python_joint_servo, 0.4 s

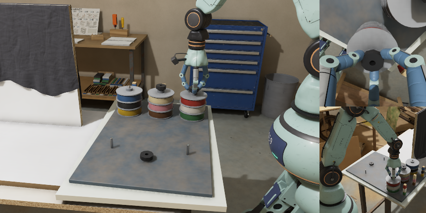R joints 27 17 122 4 36 59, 349 -179 187, -1 0 -100, 1 -100 0, 32, tips 0 -24 147, 23 10 146, -18 14 146. Torso joints 301. Base. Camera 411 840 554, 6 -91 -41, -100 -7 2
arm.servo_j([0.464, 0.305, 2.134, 0.077, 0.620, 1.038])
arm.gripper.move(0.032)
arm.move_thumb(0.000, -0.024, 0.147)
arm.move_index(0.023, 0.010, 0.146)
arm.move_middle(-0.018, 0.014, 0.146)
torso.move(0.301)
base.move(0.000, 0.000, 0.000)

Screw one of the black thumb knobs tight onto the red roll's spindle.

arm.servo_j([0.464, 0.304, 2.135, 0.076, 0.619, 1.008])
arm.gripper.move(0.017)
arm.move_thumb(0.000, -0.014, 0.143)
arm.move_index(0.009, 0.007, 0.141)
arm.move_middle(-0.010, 0.003, 0.141)
